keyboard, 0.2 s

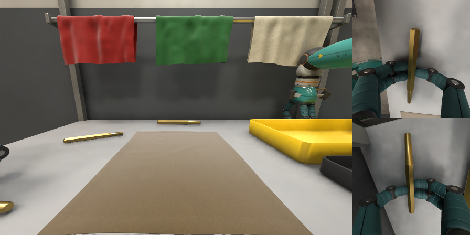R 461 134 476, 0 99 12, -9 12 -99, 10, tips 0 -14 129, 12 13 130, -12 12 130. L -273 134 114, 1 100 -5, 0 5 100, 12, tips 0 15 129, 12 -13 130, -12 -14 131. Base. Head 0 13. Camera 135, 0 22 98, 100 0 0

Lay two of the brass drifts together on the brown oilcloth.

R> r1 x10 L> r1 x12
